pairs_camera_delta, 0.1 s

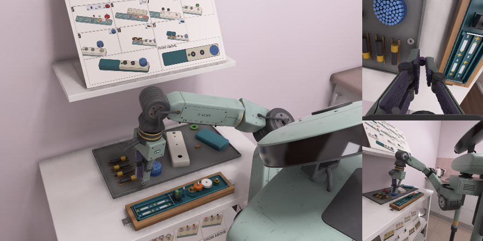R -107 155 979, -16 80 58, 59 55 -60, 8. Base. Camera 1611, 1 -83 -55

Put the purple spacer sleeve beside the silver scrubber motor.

position x=+59 y=-1 z=-19 rotation rx=-2.2 ry=+10.8 rz=+1.8 grip=-2
